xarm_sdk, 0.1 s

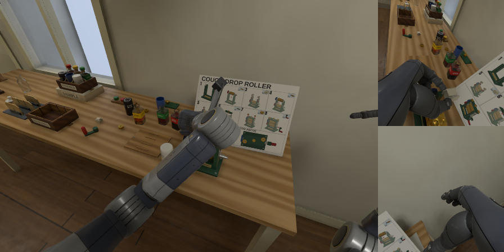R 536 -488 311, 77 30 -57, 36 -93 0, 96, tips 15 -12 123, 21 106 124, 4 106 125, -13 107 122, -28 104 102. L 595 -15 226, 70 -32 -64, -37 -93 6, 8, tips 18 -29 124, 18 -61 126, 7 -45 63, -10 -43 56, -22 -42 51. Base. Camera 120 1 582, 78 3 -63, 4 -100 0
right.set_servo_cartesian([535.5, -487.8, 311.1, -179.9, -55.2, 21.0])
right.set_gripper_position(850)
right.move_thumb(15.0, -12.1, 123.0)
right.move_index(21.1, 105.7, 124.2)
right.move_middle(4.0, 106.4, 125.3)
right.move_ring(-12.5, 106.7, 121.6)
right.move_little(-28.1, 104.4, 102.2)
left.set_servo_cartesian([594.9, -15.5, 225.9, 174.3, -50.3, -17.5])
left.set_gripper_position(74)
left.move_thumb(18.0, -29.3, 124.4)
left.move_index(18.0, -60.7, 125.9)
left.move_middle(6.5, -44.7, 62.8)
left.move_ring(-10.2, -42.7, 55.6)
left.move_little(-22.0, -42.0, 50.8)
base.move(0.0, 0.0, 0.0)

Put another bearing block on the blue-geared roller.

right.set_servo_cartesian([535.8, -487.9, 311.2, -180.0, -55.2, 21.1])
right.move_thumb(14.9, -12.0, 123.1)
right.move_index(21.1, 105.6, 124.3)
right.move_ring(-12.6, 106.7, 121.6)
left.set_servo_cartesian([596.7, 15.4, 197.9, 174.2, -49.9, -12.5])
left.set_gripper_position(0)
left.move_thumb(19.7, -50.3, 117.3)
left.move_index(19.4, -40.5, 117.7)
left.move_middle(6.5, -44.7, 62.7)
left.move_ring(-10.5, -42.2, 56.1)
left.move_little(-21.5, -41.6, 51.2)
base.move(0.0, 0.1, 0.0)
